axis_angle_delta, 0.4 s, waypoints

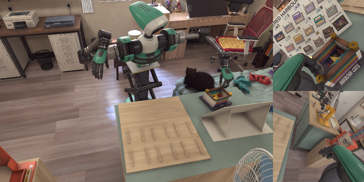R 327 -449 309, 0 0 -100, 76 -65 0, 96, tips 15 -12 123, 21 106 124, 4 106 125, -13 107 122, -28 104 102. L 580 375 103, 0 1 -100, -96 26 0, 16, tips 15 -31 124, 24 -61 125, 6 -63 125, -10 -41 57, -22 -41 52. Base. Camera 1212 -637 925, -68 32 -66, 42 91 0

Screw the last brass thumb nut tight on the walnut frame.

right position: 0.0 0.0 0.0; thumb: 0.0 0.0 0.0
left position: 0.1 0.2 -0.1; rotation: -0.01 0.01 -1.00 44.6; gripper: 0.1; thumb: 0.0 -1.2 -0.4; index: -0.1 0.8 -0.3; middle: 0.0 0.6 -0.2; ring: -0.1 0.0 0.0; little: 0.0 -0.1 -0.1
base: 0.0 0.0 0.0
